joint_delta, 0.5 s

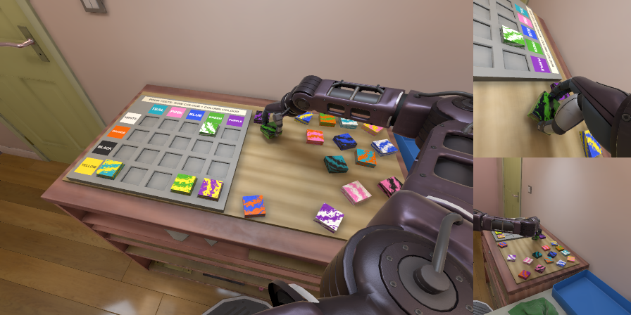R joints 85 81 -97 100 69 -45 31, 494 -402 933, 0 0 -100, 100 -5 0, 47, tips 13 10 105, 20 69 105, 6 69 106, -8 33 52, -17 33 47. Torso joints 666. Base. Head -31 50. Camera 117 -44 1383, 56 -33 -76, -52 -86 0

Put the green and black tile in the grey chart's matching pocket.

R523451542581550446425485t502519497i499489499m500490498r500500498l500501497
